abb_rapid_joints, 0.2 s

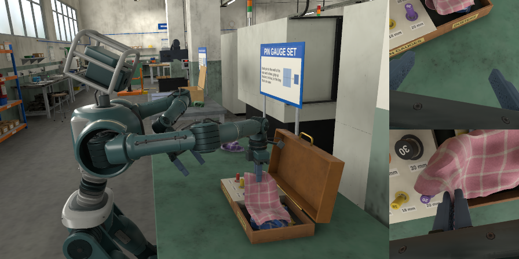R joints 98 17 -104 62 -78 84 -137, 579 -109 142, 0 -1 -100, 2 -100 1, 4. L joints 101 19 -99 137 -130 74 -92, 343 -47 188, 54 -41 -74, -63 -78 -2, 110. Torso joints 368. Base. Camera 210 -1147 634, 12 96 -26, 99 -14 -5
T_ROB_R: MoveAbsJ [97.9,16.7,-103.7,62.1,-78.5,84.0,-137.3], vmax, fine, tool0;
T_ROB_R: g_MoveTo 3.8;
T_ROB_L: MoveAbsJ [101.4,19.1,-99.0,136.7,-129.9,74.1,-92.2], vmax, fine, tool0;
T_ROB_L: g_MoveTo 110.0;
Set_torso [368.0];
Set_base [0.0,0.0,0.0];

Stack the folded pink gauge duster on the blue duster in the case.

T_ROB_R: MoveAbsJ [97.6,20.0,-102.7,64.1,-77.5,82.8,-138.6], vmax, fine, tool0;
T_ROB_R: g_MoveTo 0.0;
T_ROB_L: MoveAbsJ [101.5,19.1,-99.0,136.7,-129.8,74.1,-92.2], vmax, fine, tool0;
Set_base [0.0,0.2,0.0];
